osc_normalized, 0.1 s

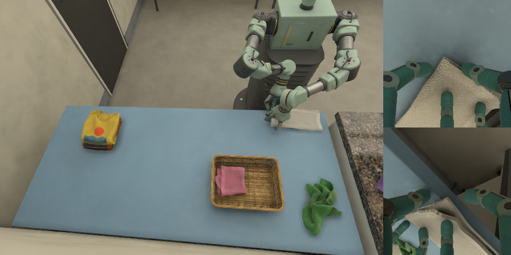R 411 -108 809, 50 -10 -86, -21 95 -23, 49, tips 0 -33 147, 28 16 147, -28 16 147. L 520 -113 827, -5 0 -100, -49 -87 3, 44, tips 0 30 147, 26 -15 147, -26 -15 147. Base. Camera 1139 -461 1835, -49 -10 -87, -8 99 -7

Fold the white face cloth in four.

[0.000, 0.000, 0.000, 0.000, 0.000, 0.000, 0.30, 0.000, 0.000, 0.000, 0.000, 0.000, 0.000, 0.000, 0.000, 0.000, 0.000, 0.000, 0.000, 0.000, 0.000, 0.000, 0.37, 0.000, 0.000, 0.000, 0.000, 0.000, 0.000, 0.000, 0.000, 0.000, 0.000, 0.000, 0.000]
